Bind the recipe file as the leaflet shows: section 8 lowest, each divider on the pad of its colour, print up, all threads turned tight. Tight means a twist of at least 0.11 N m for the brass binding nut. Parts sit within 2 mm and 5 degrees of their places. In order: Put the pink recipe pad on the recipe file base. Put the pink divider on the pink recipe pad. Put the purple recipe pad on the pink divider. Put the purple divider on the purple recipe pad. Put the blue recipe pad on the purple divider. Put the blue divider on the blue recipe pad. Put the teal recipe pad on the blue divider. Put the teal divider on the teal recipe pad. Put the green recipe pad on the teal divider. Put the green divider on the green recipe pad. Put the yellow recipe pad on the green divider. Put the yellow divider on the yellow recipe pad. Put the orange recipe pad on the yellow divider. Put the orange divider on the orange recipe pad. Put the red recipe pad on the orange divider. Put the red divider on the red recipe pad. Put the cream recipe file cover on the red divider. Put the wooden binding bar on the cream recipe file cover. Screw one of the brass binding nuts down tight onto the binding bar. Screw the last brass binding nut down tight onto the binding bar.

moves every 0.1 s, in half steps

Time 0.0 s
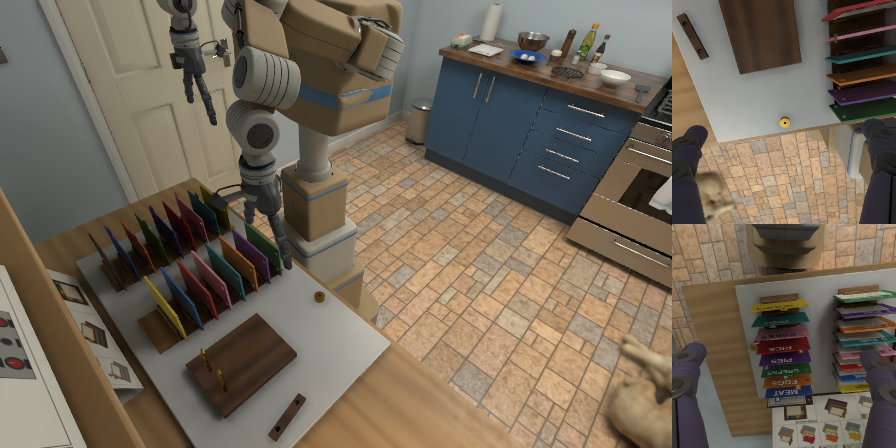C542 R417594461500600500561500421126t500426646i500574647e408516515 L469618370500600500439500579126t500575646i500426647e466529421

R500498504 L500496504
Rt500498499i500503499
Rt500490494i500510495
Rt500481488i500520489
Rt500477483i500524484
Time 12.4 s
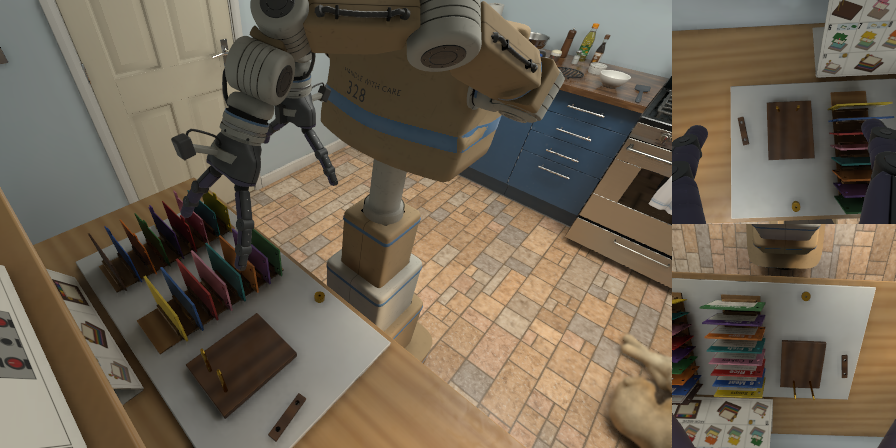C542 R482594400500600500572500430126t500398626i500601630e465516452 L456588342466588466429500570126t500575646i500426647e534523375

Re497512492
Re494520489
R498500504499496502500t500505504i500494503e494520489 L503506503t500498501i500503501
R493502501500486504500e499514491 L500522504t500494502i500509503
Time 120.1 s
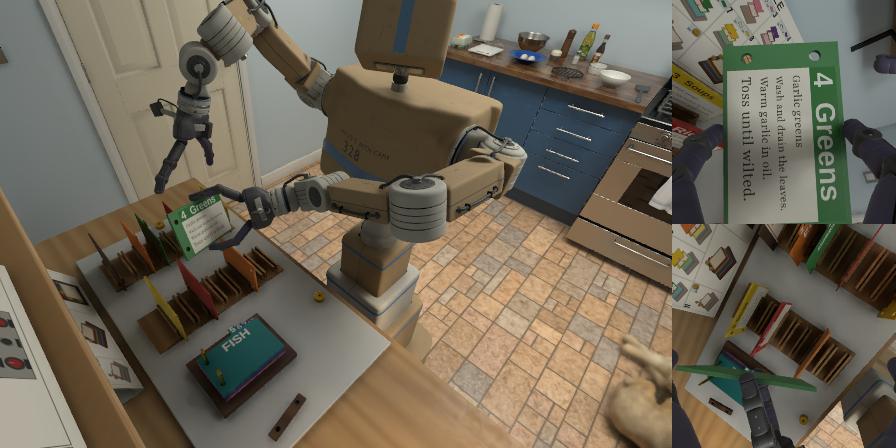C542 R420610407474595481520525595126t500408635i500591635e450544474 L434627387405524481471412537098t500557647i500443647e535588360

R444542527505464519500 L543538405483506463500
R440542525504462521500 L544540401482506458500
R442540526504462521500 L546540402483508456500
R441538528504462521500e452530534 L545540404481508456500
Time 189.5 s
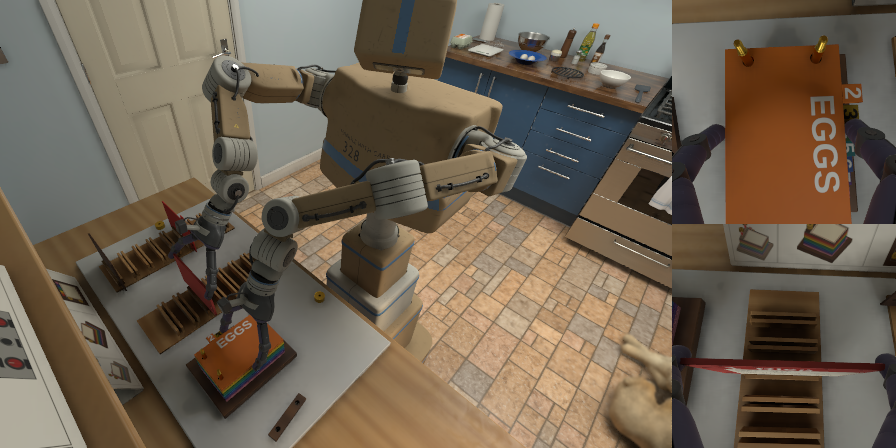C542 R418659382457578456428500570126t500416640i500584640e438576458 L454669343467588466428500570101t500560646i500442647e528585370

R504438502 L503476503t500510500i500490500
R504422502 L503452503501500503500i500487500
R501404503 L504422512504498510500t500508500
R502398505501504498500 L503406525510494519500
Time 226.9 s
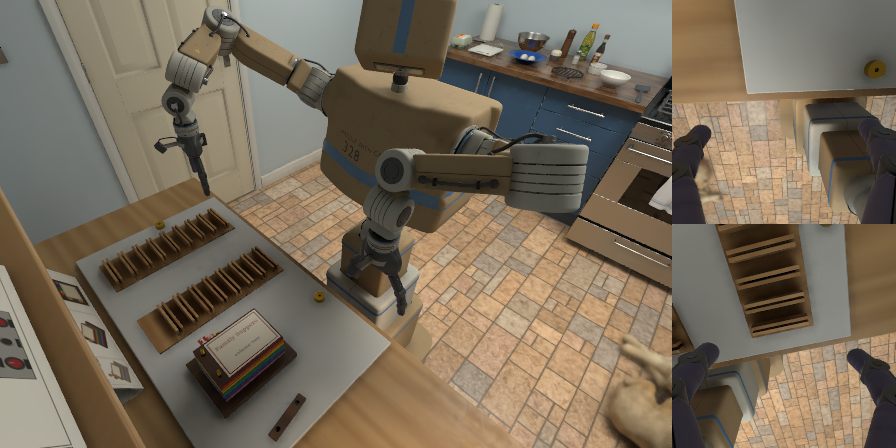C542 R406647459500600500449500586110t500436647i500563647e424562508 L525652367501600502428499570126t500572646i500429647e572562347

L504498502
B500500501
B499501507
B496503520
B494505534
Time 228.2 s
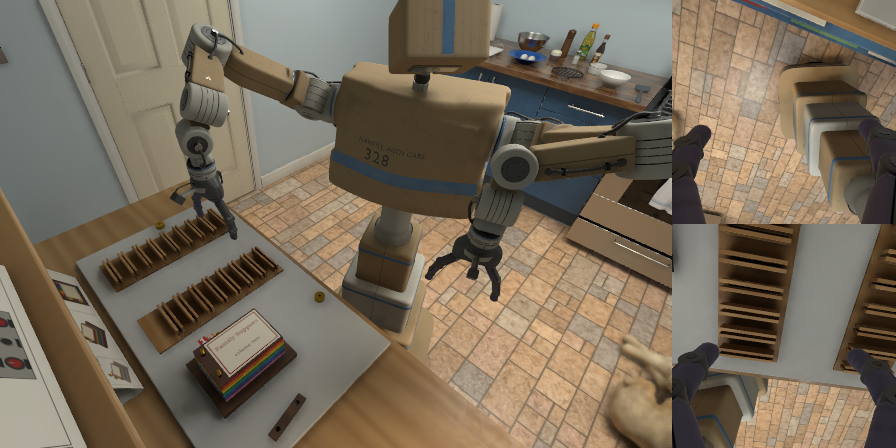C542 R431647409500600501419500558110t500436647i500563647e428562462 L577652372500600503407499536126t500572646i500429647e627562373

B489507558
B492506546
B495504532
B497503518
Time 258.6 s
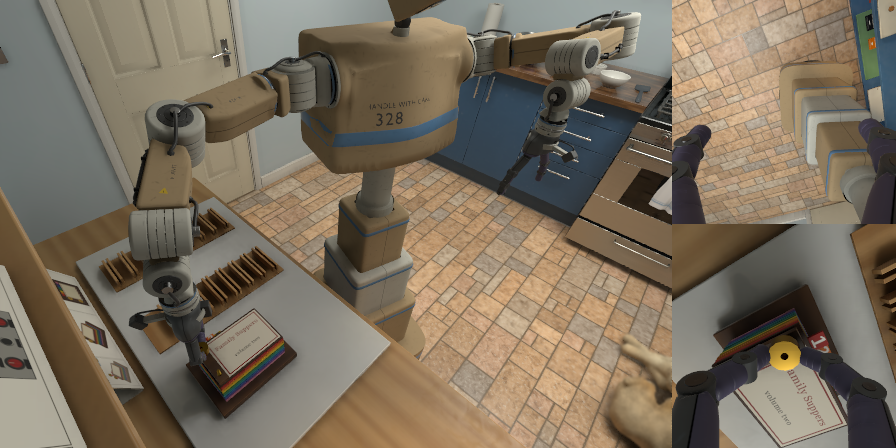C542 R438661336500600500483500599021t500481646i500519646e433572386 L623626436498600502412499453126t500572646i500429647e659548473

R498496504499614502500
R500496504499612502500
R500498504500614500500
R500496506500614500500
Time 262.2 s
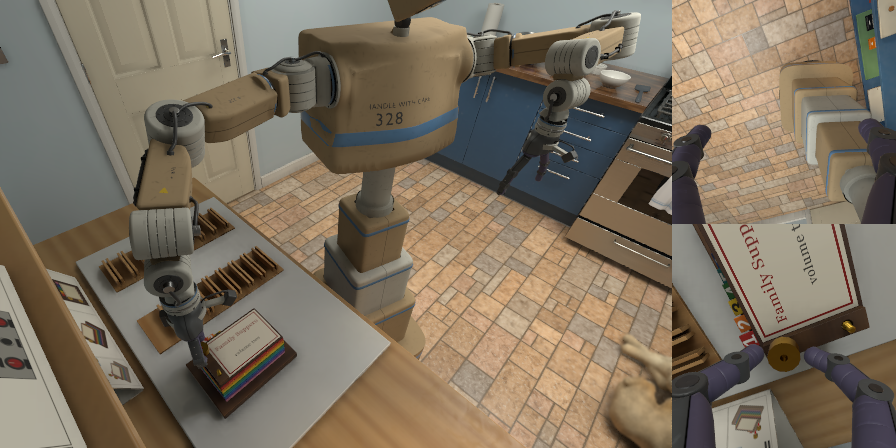C542 R438661336500600500545500411034t500475646i500525646e432572386 L623627436498600502412499453126t500572646i500429647e659548473

R500496504500388500500
R501496503500388500500
R501496503500388500500
R503496503500388500500
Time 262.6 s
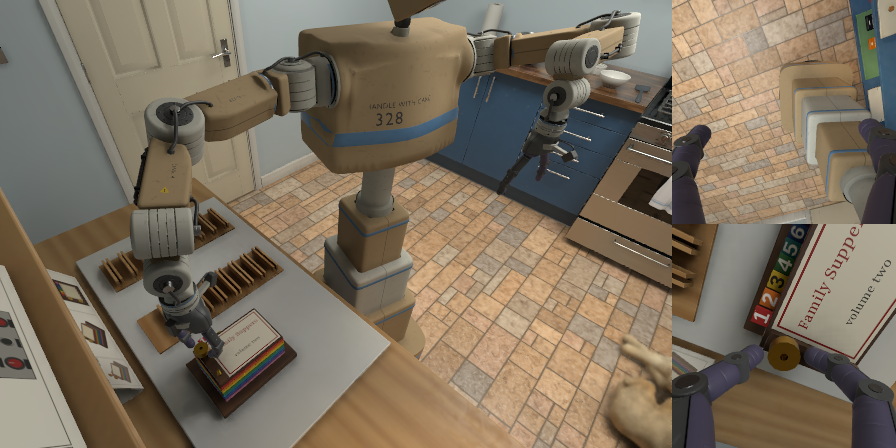C542 R437661336500600500596500473034t500475646i500525646e432571386 L623626436498600502412499453126t500572646i500429647e659548473

R502496505500386500500e507488494
R500496504500388500500
R501496503500390500500
R500498504500388500500
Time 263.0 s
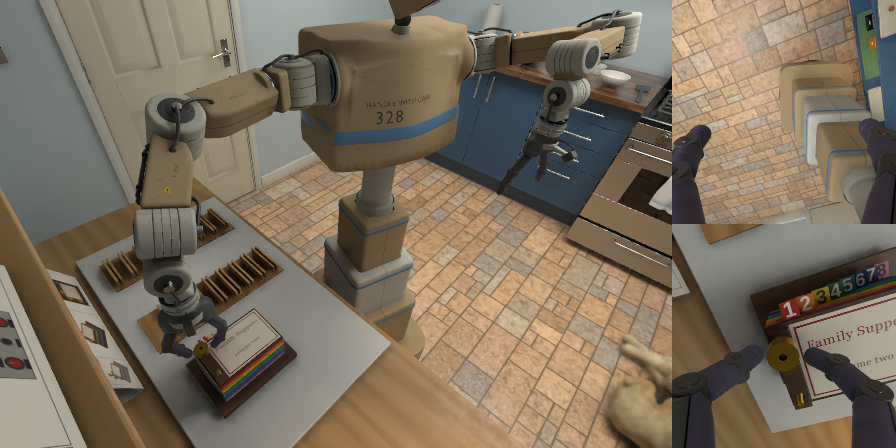C542 R437661336500600500585500553034t500475646i500525646e433569386 L623627436498600502412500453126t500572646i500429647e660547472

R500496504500388500500
R501496503500388500500
R501496503500390500500e502504494
R501496503498386499500
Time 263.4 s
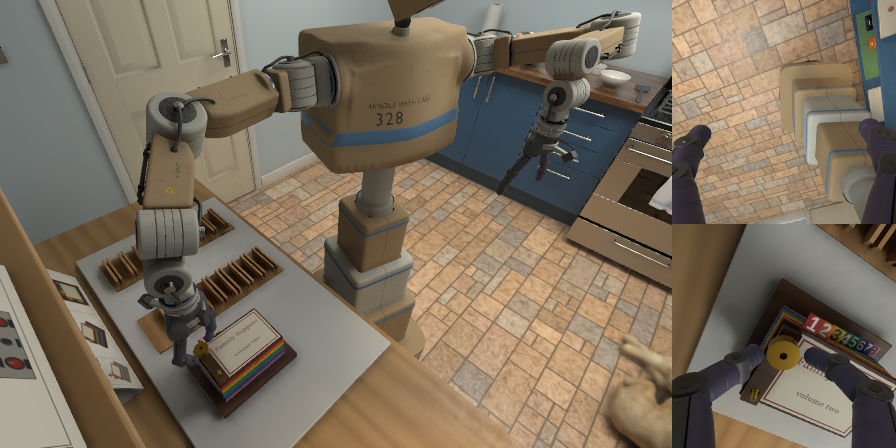C542 R437661336500600500519499598034t500475646i500525646e433569386 L623627436498600502412499453126t500572646i500429647e659548473

R500496504500388500500
R503494503500386500500e505500493
R503496503500386500500
R500496504500386500500
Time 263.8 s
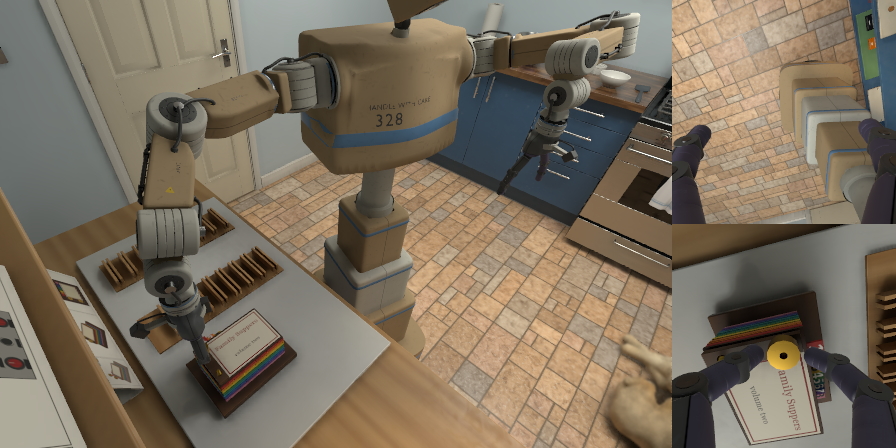C542 R438661336500600501440500580034t500475646i500525646e433569386 L623626436498600502412499453126t500572646i500429647e659548473

R500496504500386500500e502502494
R500496504498390499500
R500498504500394500500
R501496503500404500500
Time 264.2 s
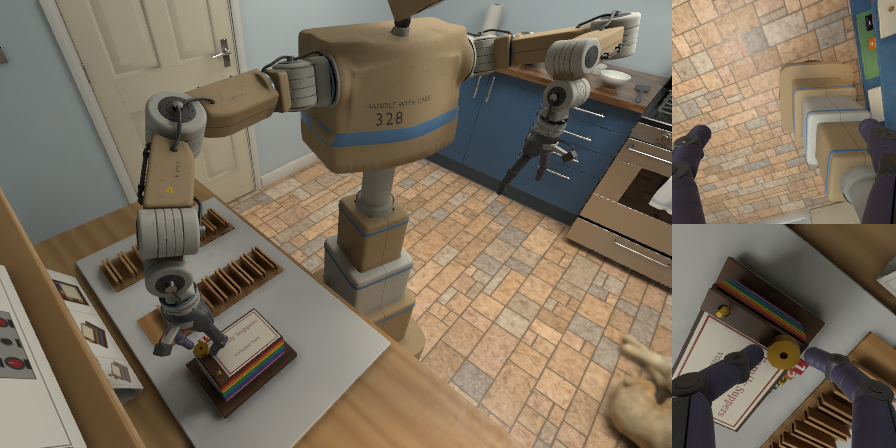C542 R437661336500600500401500513034t500475646i500525646e433569386 L623626436498600502412500453126t500572646i500429647e659548473

R501494503500442500500
R500496504500480500500
hold
hold
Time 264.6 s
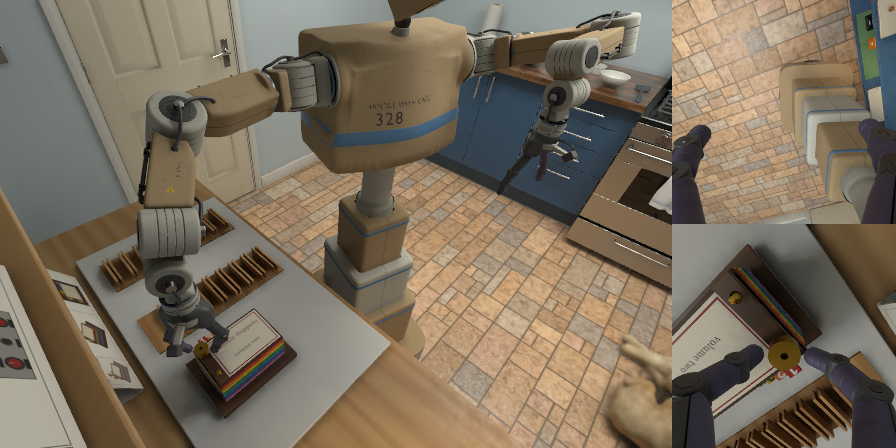C542 R437661336500600500400500496034t500475646i500525646e433568386 L623626436498600502412499453126t500572646i500429647e659548473

R500496504500504500500t500506500i500495500
R500496504500508500500t500501500i500499500
R502496505500516500500t500505499i500493499
R503496503500524500500t500505500i500496500
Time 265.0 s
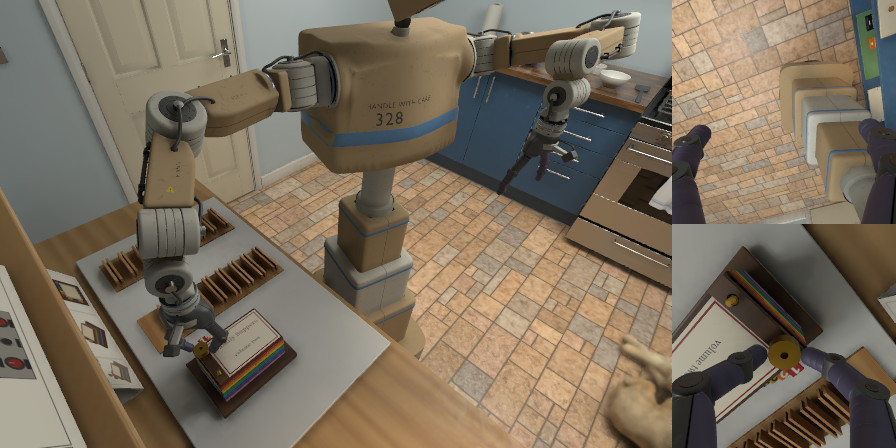C542 R438661336500600500400500504025t500479646i500521646e433568386 L623626436498600502412499453126t500572646i500429647e659548473

R501496503500536500500t500504500i500496500
R501496503498550499500t500499500i500499500
R500496504497576501500t500503499i500493498
R500498504499598502500t500508497i500487495
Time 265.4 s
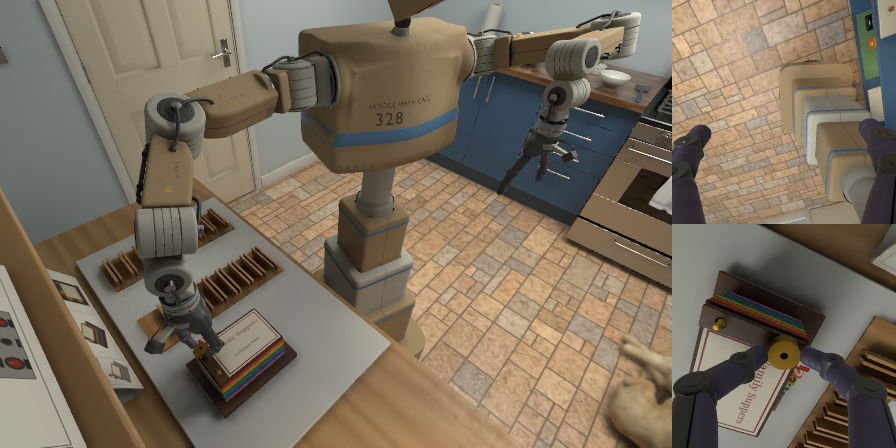C542 R437661336500600500412500548023t500480646i500520646e432569386 L623626436498600502412499453126t500572646i500429647e659548473

R500498504500610500500t500511496i500484494
R501496503500614500500
R500496504500612500500t500511496i500485495
R500496504500612500500
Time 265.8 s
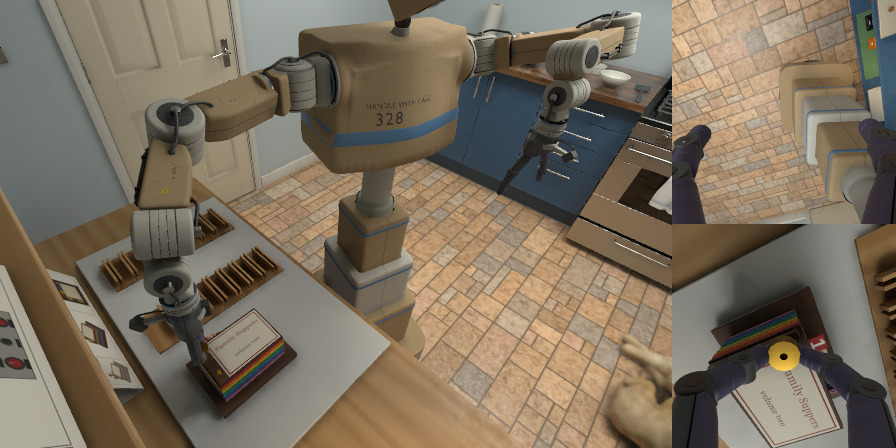C542 R437661336500600500476500597022t500481646i500519646e432571386 L623626436498600502412499453126t500572646i500429647e659548473

R500496504500612500500
R500496504500614500500
R500496504499612502500e505500493
R502496505499614502500
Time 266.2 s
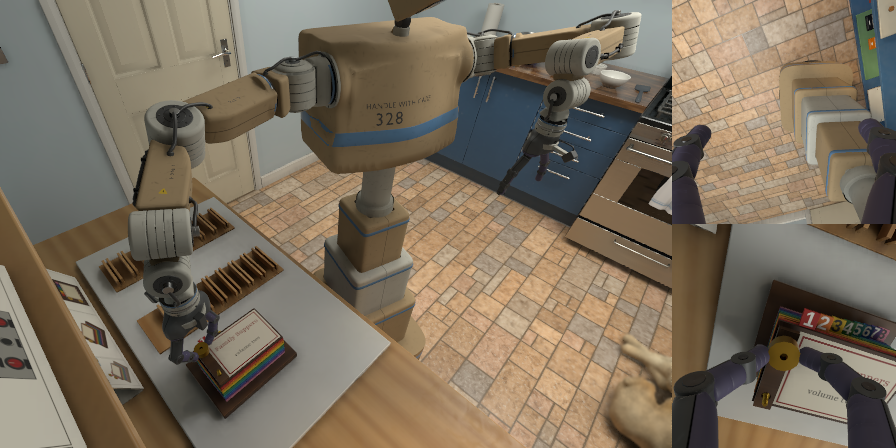C542 R437661336500600500556500583022t500481646i500519646e432573386 L623626436498600502412499453126t500572646i500429647e659548473

R502496505500612500500
R500496504500612500500
R500496504500612500500
R501496507500614500500
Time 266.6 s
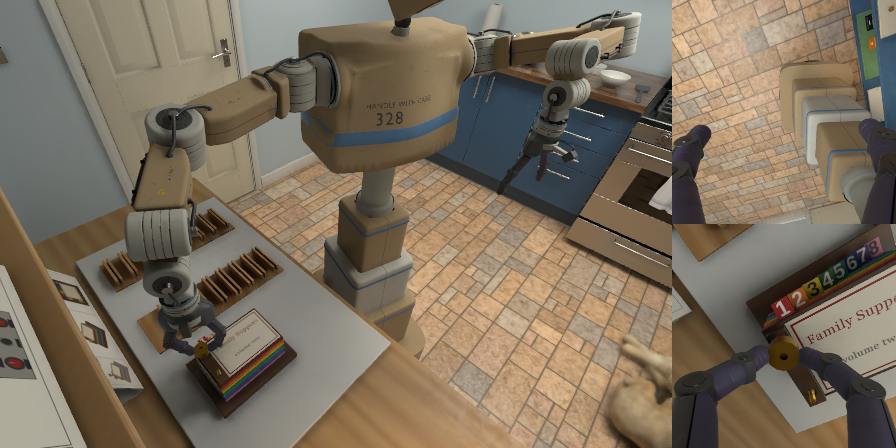C542 R437661336500600500599500515022t500480646i500519646e432574386 L623626436498600502412499453126t500572646i500429647e659548473

R501496507500612500500e504500495
R502496505500612500500
R502496505500612500500
R502496505500612500500e509498495
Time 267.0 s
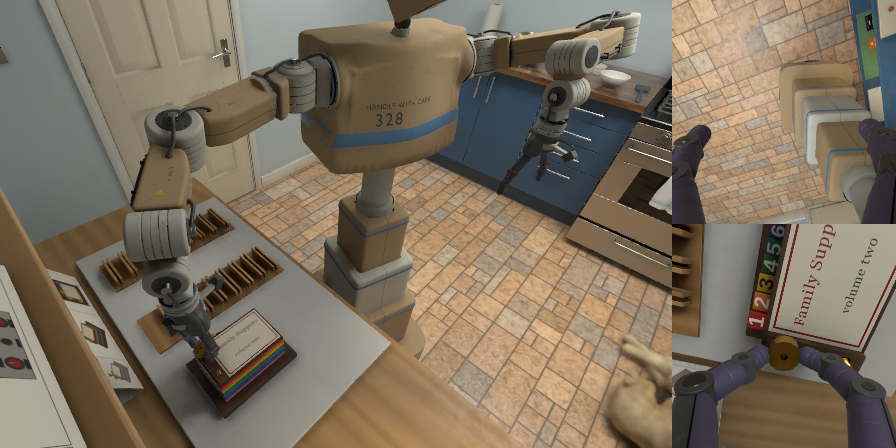C542 R437661336500600500578500437021t500481645i500519646e432574387 L623626436498600502412499453126t500572646i500429647e659548473

R502496505500612500500
R502496505500612500500
R502496505499614502500e506500496
R502496505499612502500
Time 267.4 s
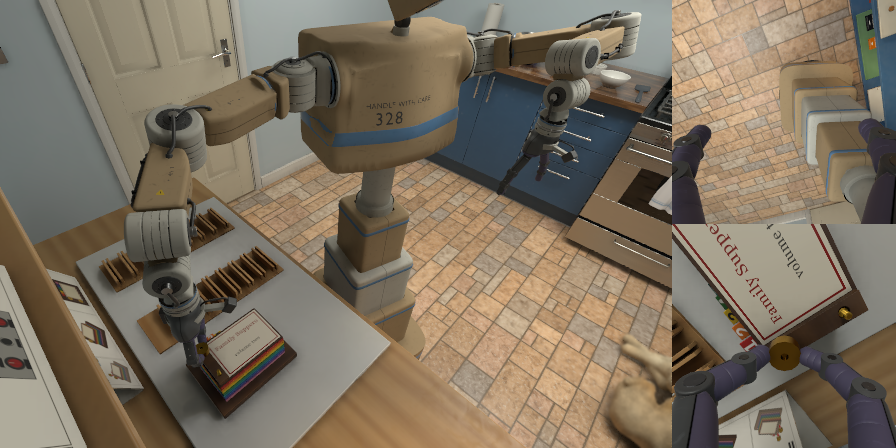C542 R437661336499600500506500400021t500481645i500519646e432574386 L623627436498600502412499453126t500572646i500429647e660548473

R502496505498612499500
R502496505498612499500e503500497
R502496505500602500500
R503496503500586500500
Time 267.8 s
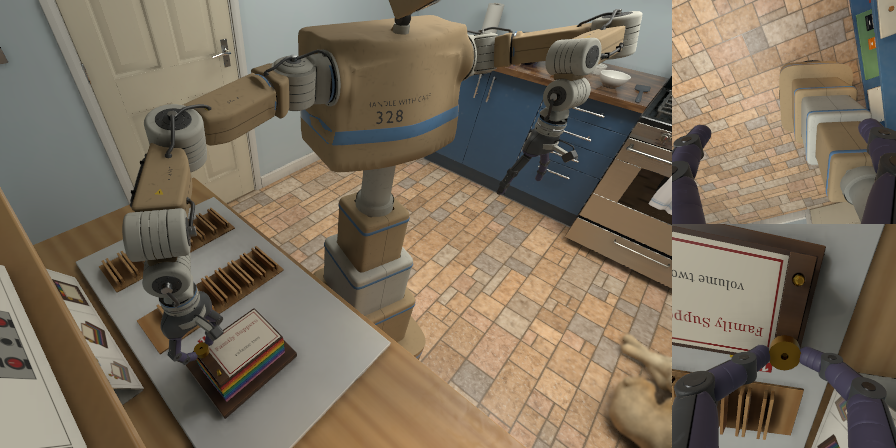C542 R437661336500600500435500424021t500481645i500519646e432574387 L623626436498600502412500453126t500572646i500429647e660547473

R503496503500554500500
R502496505500520500500
hold
hold
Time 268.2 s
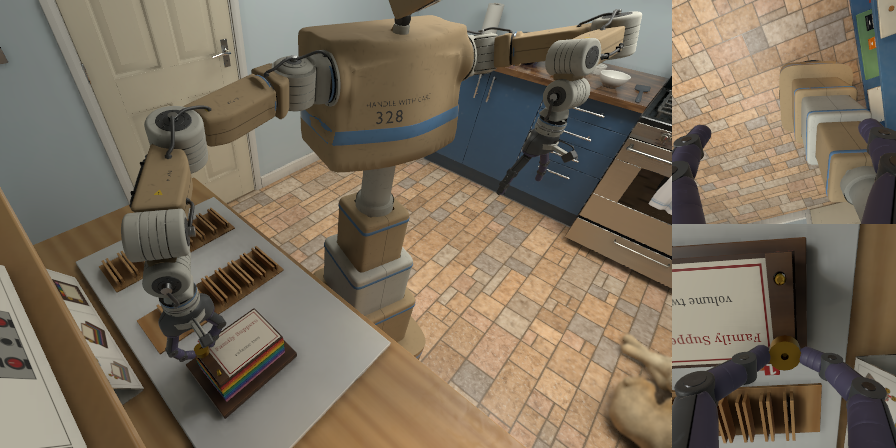C542 R437661336500600500423500436021t500481645i500519646e432575386 L623626436498600502412500453126t500572646i500429647e660547473

R500496504500496500500t500507498i500488496
R500496504500492500500t500502499i500496499
R502496505500486500500t500499500i500501500
R502496505500478500500t500497500i500503500
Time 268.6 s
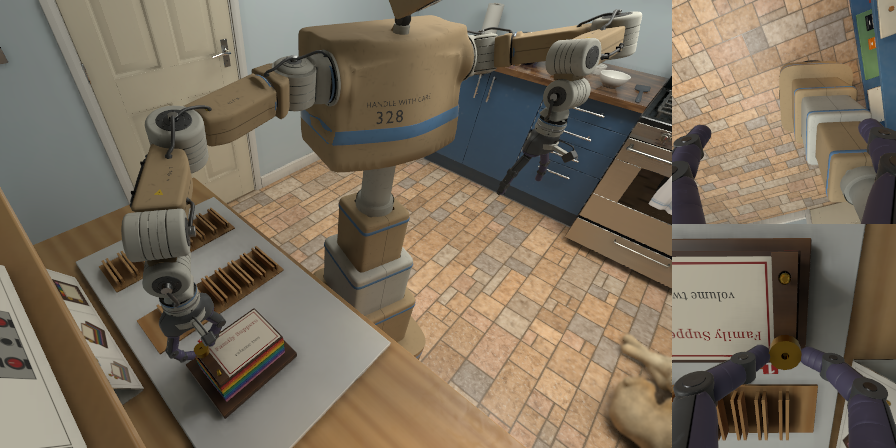C542 R437661337500600500429500430024t500480646i500521647e432575386 L623626436498600502412499453126t500572646i500429647e660547473

R501496503498464499500t500496500i500504500
R501496503498448499500
R501496503500424500500t500498500
R501496503500402500500t500498500
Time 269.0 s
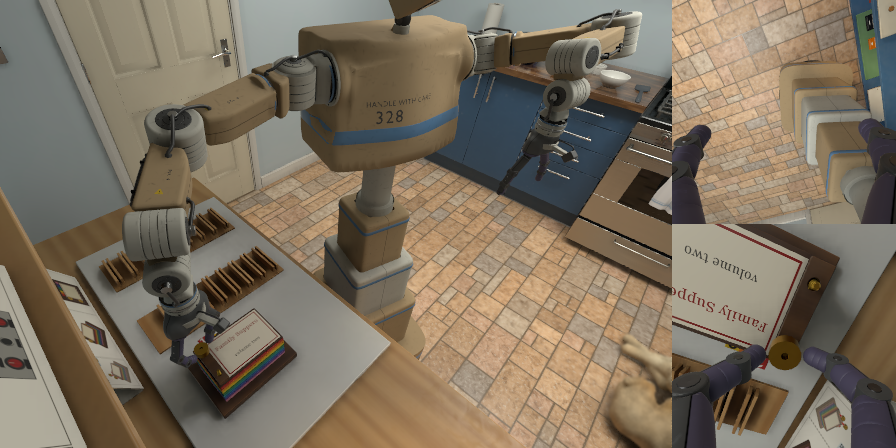C542 R437661336500600500467500405031t500476646i500524647e432574387 L623626436498600502412499453126t500572646i500429647e660547472

R503496503500390500500
R502496505500388500500
R500496504500386500500
R500496504500386500500e505490493
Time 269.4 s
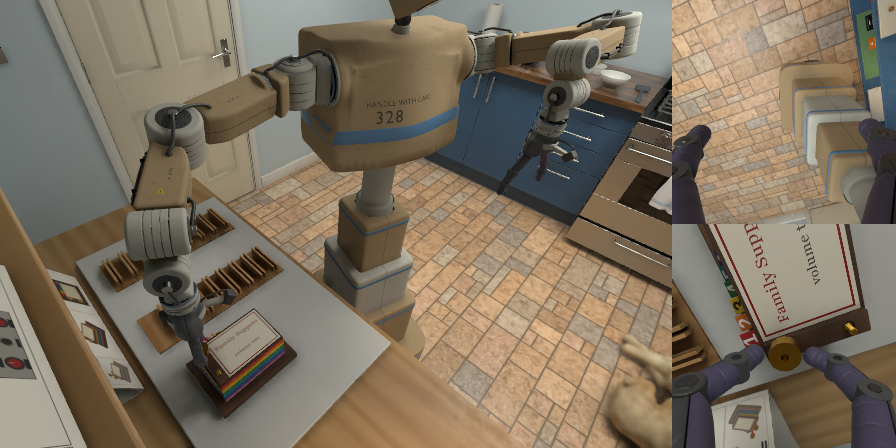C542 R437661336500600500548500412033t500475646i500524647e432573387 L623626436498600502412499453126t500572646i500429647e660547472

R500496504500388500500
R501496503500388500500
R501496503500388500500
R501496503500388500500
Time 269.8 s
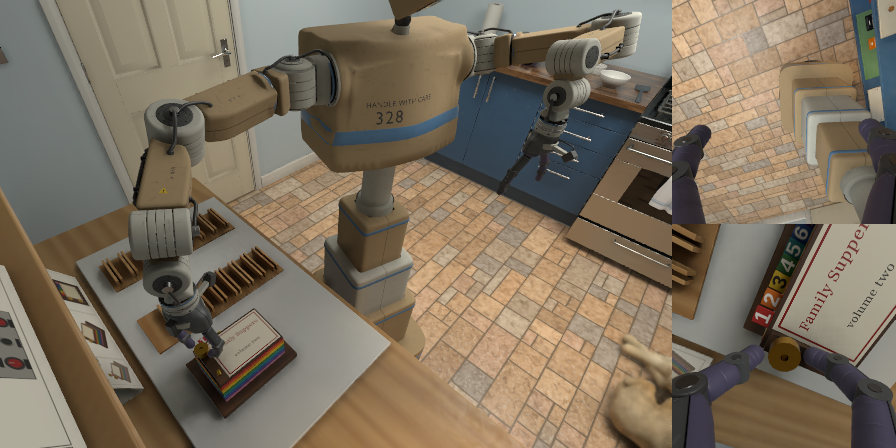C542 R437661336500600500597500475033t500475646i500524647e432572386 L623626436498600502412499453126t500572646i500429647e659547473

R500496504500386500500
R500496504500386500500
R502496505500386500500e509486495
R503496503500388500500
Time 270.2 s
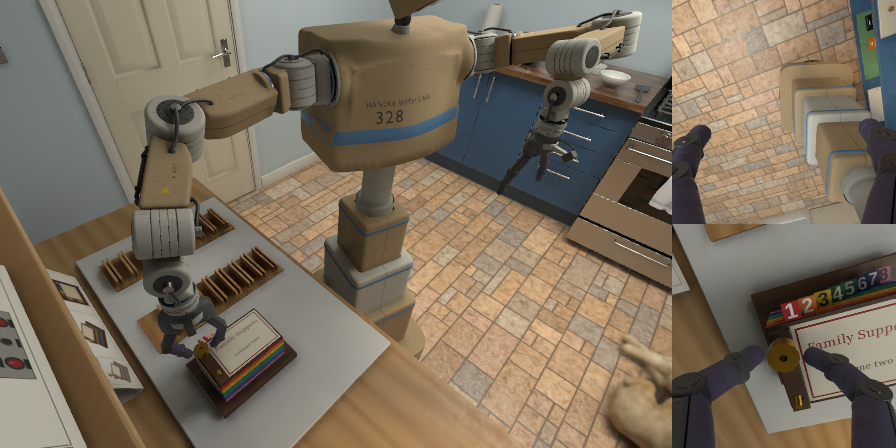C542 R437661337500600500583499556033t500475646i500524647e433570386 L623626436498600502412499453126t500572646i500429647e660547472

R501496503500388500500
R500496504499388502500
R501496503500388500500
R501496503500388500500e502502494
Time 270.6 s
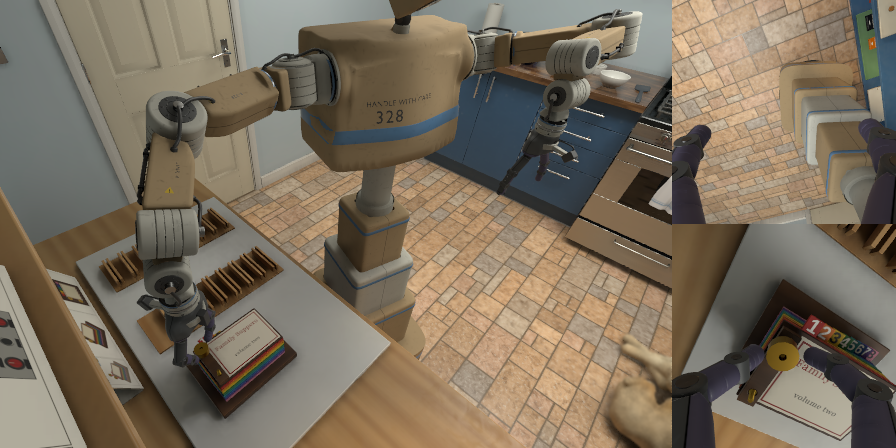C542 R437661336500600501515499599033t500475646i500524647e433568386 L623626436498600502412499453126t500572646i500429647e660547472

R500496504498388499500
R500496504500388500500
R503494503500386500500e505504493
R502496505500388500500
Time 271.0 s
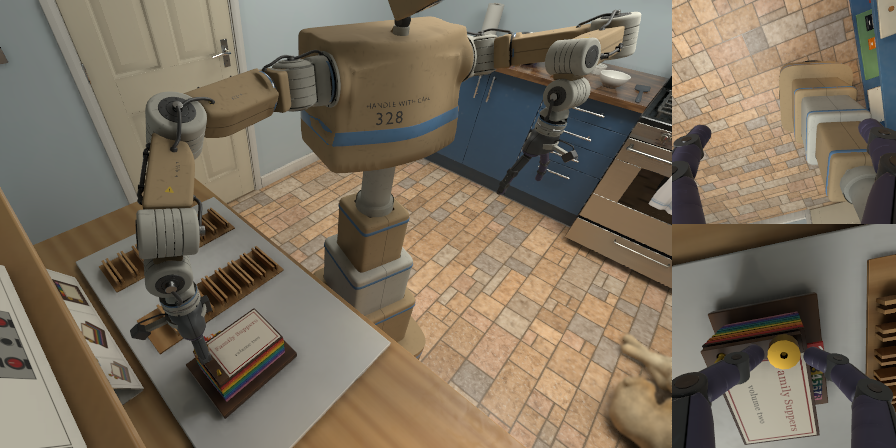C542 R437661336500600500438500578033t500475646i500524647e433569386 L623626436498600502412499453126t500572646i500429647e659548473

R498498504500388500500
R501496503500388500500
R501494503500398500500
R500496504500416500500
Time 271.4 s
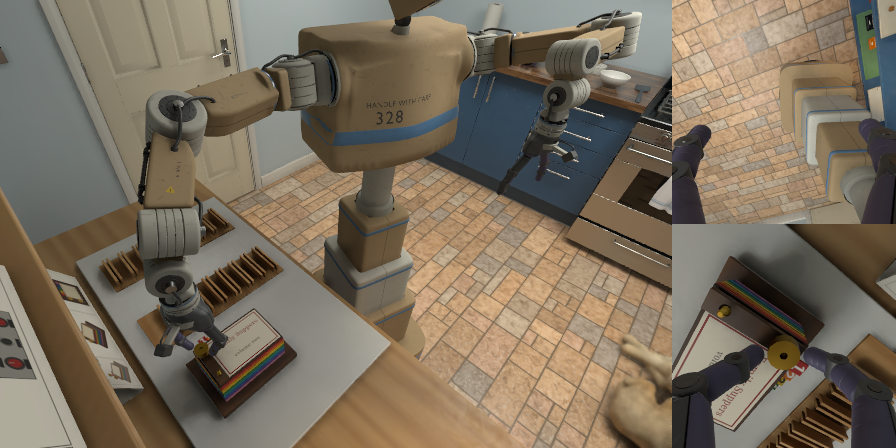C542 R437661336500600500401500512033t500475646i500524647e433568386 L623626436498600502412499453126t500572646i500429647e659548472

R500496504500450500500
hold
hold
hold
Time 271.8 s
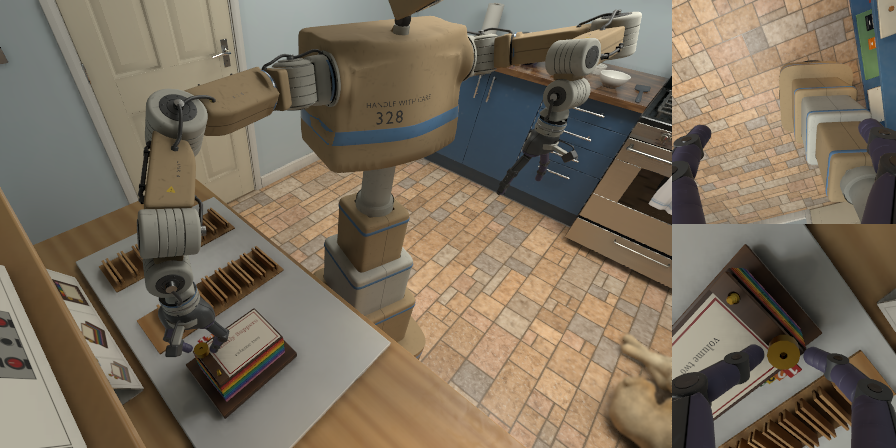C542 R437661336500600500400500497033t500475646i500524647e433567386 L623626436498600502412499453126t500572646i500429647e659547473

R501496503500504500500t500510500i500490500
R501496503500508500500t500502500i500495499
R502496505500514500500t500502500i500496500
R500496504498522499500t500502499i500497499
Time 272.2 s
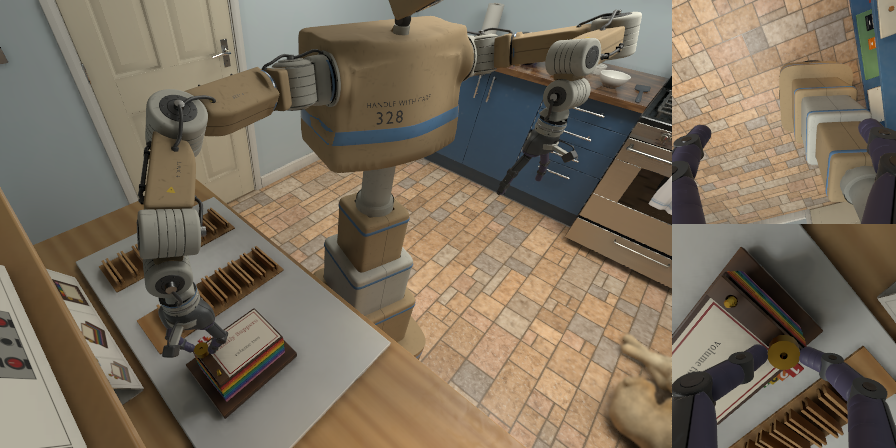C542 R437661336500600500400500505025t500479646i500520647e434568386 L623626436498600502412499453126t500572646i500429647e659547473

R500496504498536499500t500507498i500490497
R500496504500552500500t500511497i500485495
R503496503500578500500t500511496i500484494
R503496503500600500500t500511496
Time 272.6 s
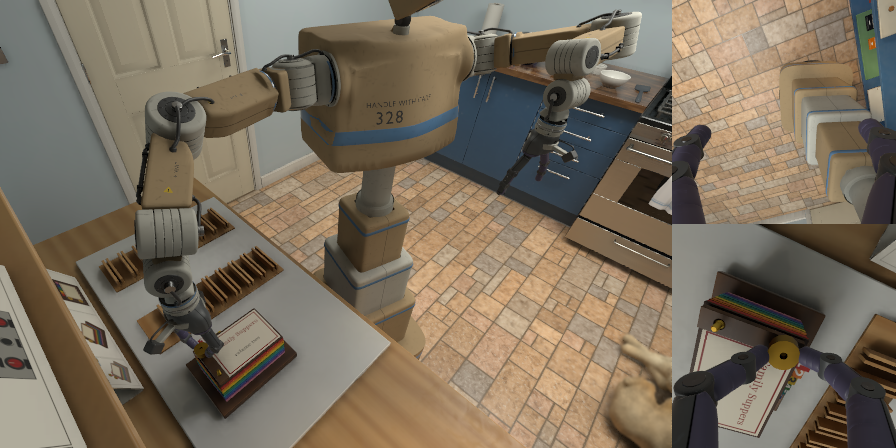C542 R437661336500600500413500549021t500481645i500519646e433569386 L623626436498600502412499453126t500572646i500429647e659547473

R500496504500608500500i500484494
R500496504499614502500
R500496504499616502500
R500496504500614500500
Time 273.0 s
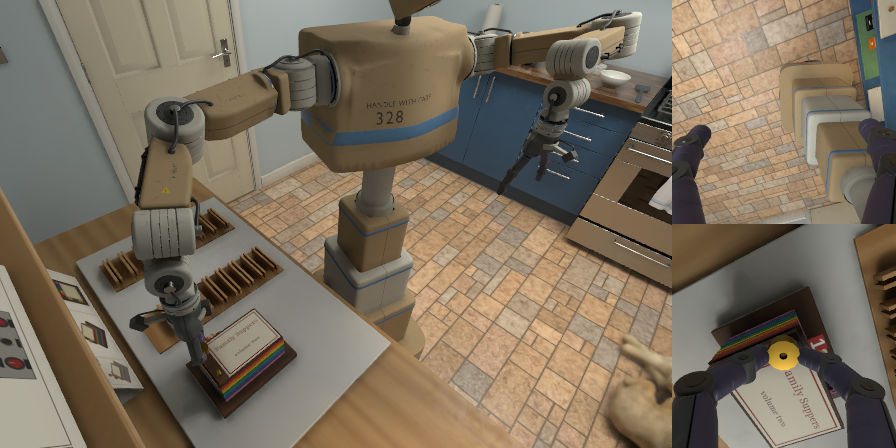C542 R437661336500600500478500597021t500481645i500518646e432571386 L623626436498600502412499453126t500572646i500429647e660547473

R500496504500614500500
R500496504500612500500
R500496504500612500500
R500496504500614500500
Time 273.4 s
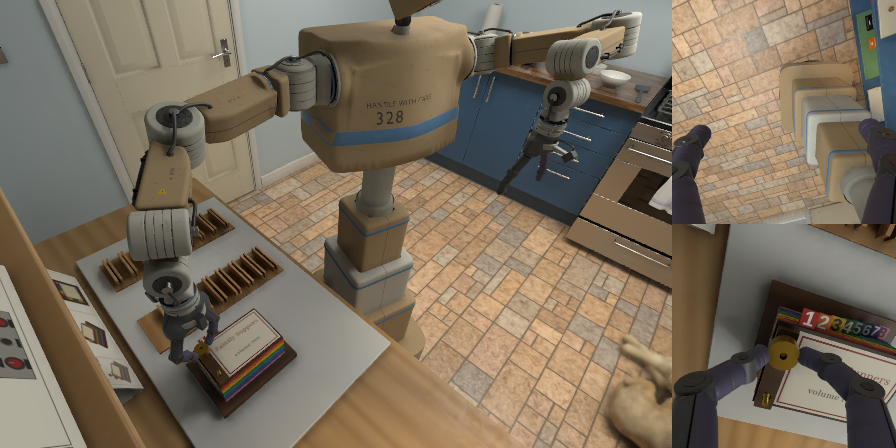C542 R438661336500600500557500582021t500480645i500518646e432573386 L623626436498600502412499453126t500572646i500429647e659547473

R500496506500612500500
R500496506499612502500e504502495
R500496506500612500500
R500496504500614500500
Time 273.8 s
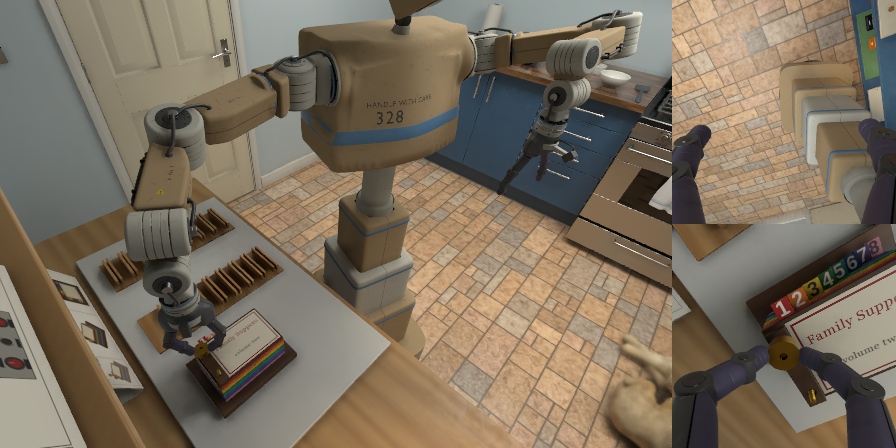C542 R437661336500600500599500513021t500481645i500518646e432574387 L623626436498600502412499453126t500572646i500429647e660547473

R500496506500614500500
R501496507500612500500e505500493
R501496507500612500500
R502496505500610500500
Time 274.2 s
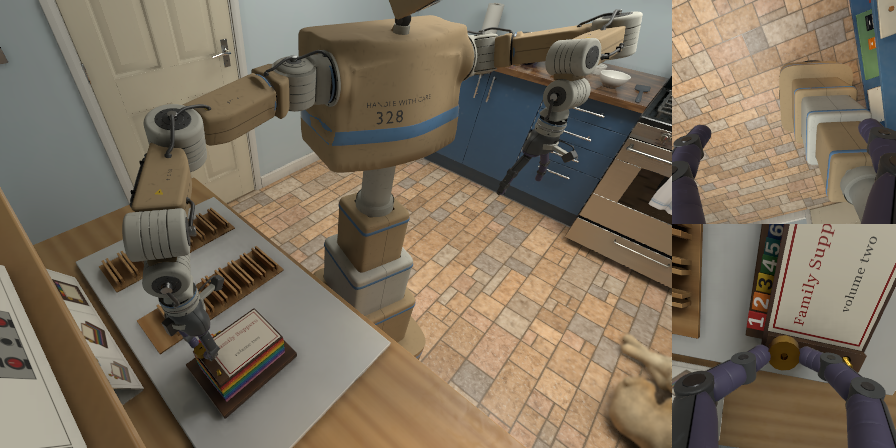C542 R437661336500600500577500436021t500481645i500519646e432574387 L623626436498600502412500453126t500572646i500429647e660547473

R501496507500614500500e507500494
R501496507500614500500
R502496505500614500500
R502496505500614500500e507500494
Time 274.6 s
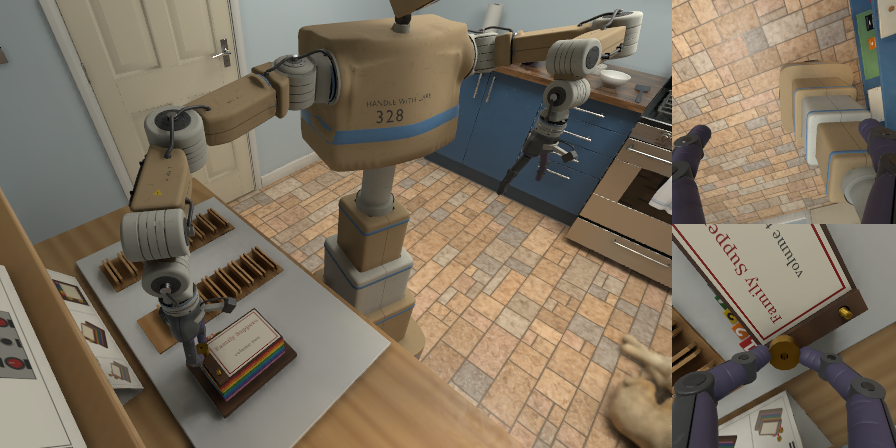C542 R437661336500600500505500400021t500481645i500519646e432575387 L623627436498600502412499453126t500572646i500429647e660547472

R502496505500614500500
R502496505500610500500
R502496505500600500500
R502496505500584500500
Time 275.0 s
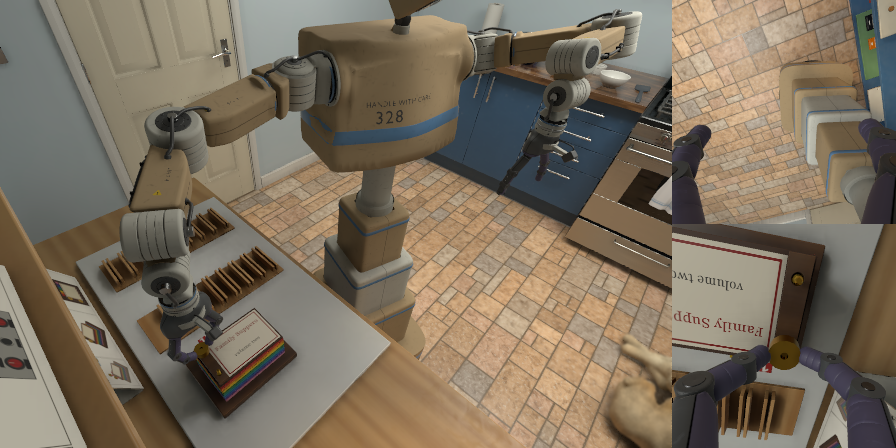C542 R437661336500600500434500425021t500481645i500519646e432575387 L623626436498600502412499453126t500572646i500429647e660547473

R503496503500550500500
hold
hold
hold
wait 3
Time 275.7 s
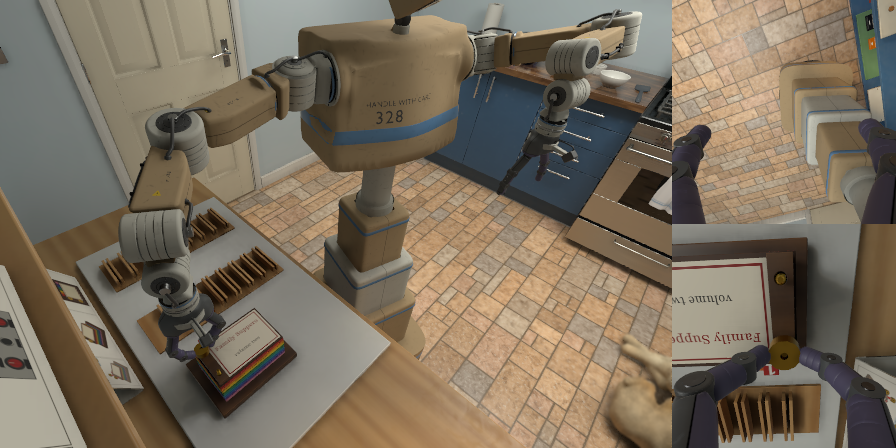C542 R437661336500600500424500435021t500481645i500519646e433576386 L623626436498600502412499453126t500572646i500429647e660547473

hold
R503496503500498500500t500505499i500491498
R503496503500494500500t500501500i500499500
R503496503500486500500t500498500i500502500
R502496505500476500500t500496500i500504500
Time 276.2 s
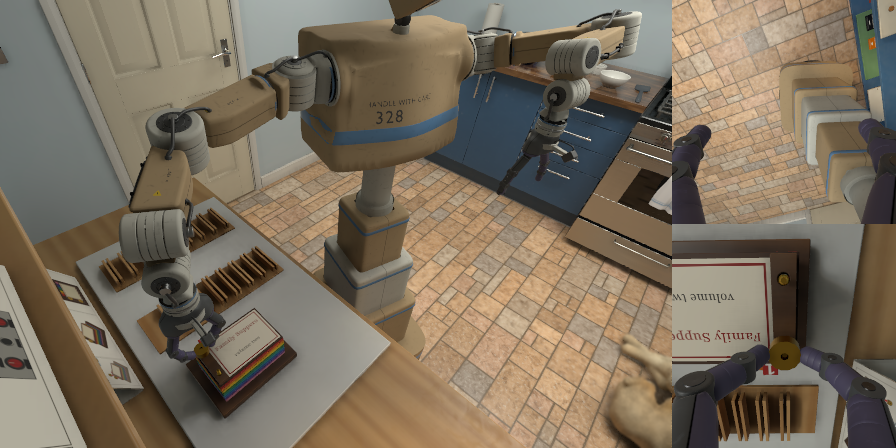C542 R437661336500600501428500431024t500480646i500521647e433576386 L623626436498600502412499453126t500572646i500429647e660547472

R502496505500464500500t500496500
R500498504498450499500
R500498504498424499500i500502500e501486498
R500496504500400500500t500499500
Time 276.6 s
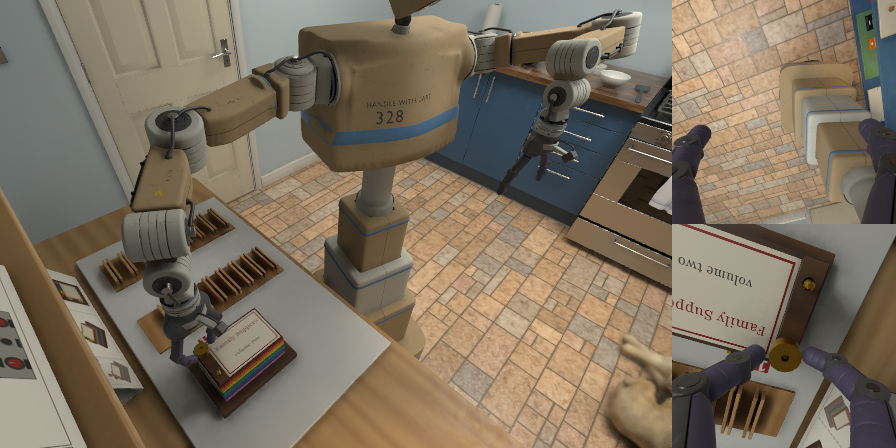C542 R438662336500600500460500408031t500476646i500524647e432574387 L623626436498600502412499453126t500572646i500429647e660547472

R501494503500390500500t500499500
R501496503500388500500t500499500
R500496504500386500500t500499500
R500496504500386500500
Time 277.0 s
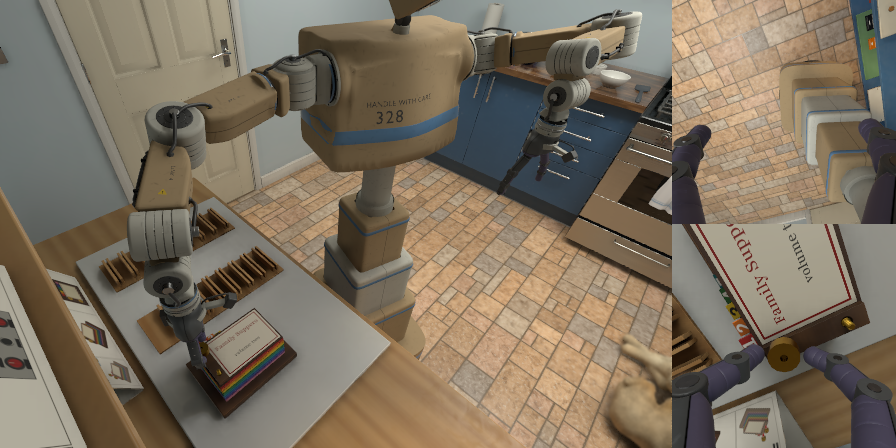C542 R438661336500600500539500408033t500475646i500524647e432573386 L623626436498600502412499453126t500572646i500429647e660547472

R500496504500386500500
R503496503500390500500e509490495
R503496503500388500500
R500496504500386500500
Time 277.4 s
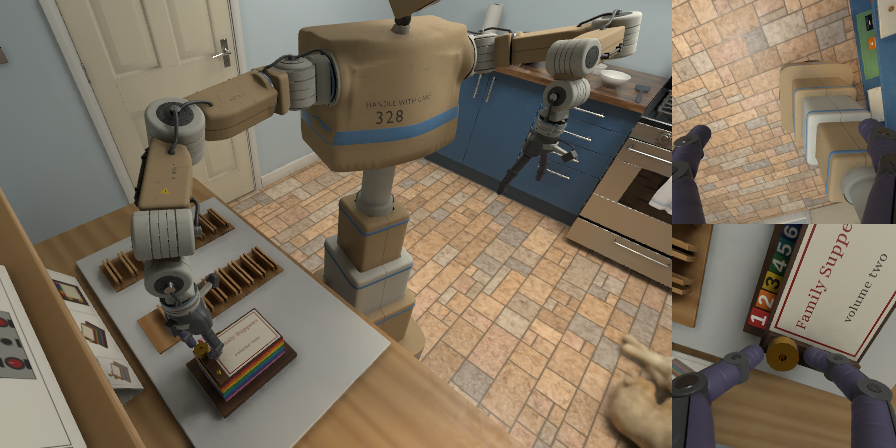C542 R438661336500600500594500467033t500475646i500525647e433571386 L623626436498600502412499453126t500572646i500429647e660547472

R500496504500386500500
R501496503500386500500
R501496503500386500500
R501496503500388500500
